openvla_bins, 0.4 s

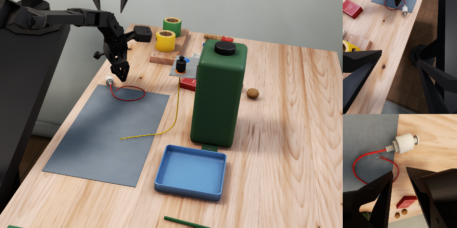R -142 -114 1528, 19 70 68, -24 -64 73, 26. L -199 -340 1698, 6 100 -8, -99 6 8, 66. Camera 743, 8 -85 -52

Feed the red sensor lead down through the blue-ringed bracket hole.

130 133 133 127 124 125 70 128 128 128 128 128 128 255
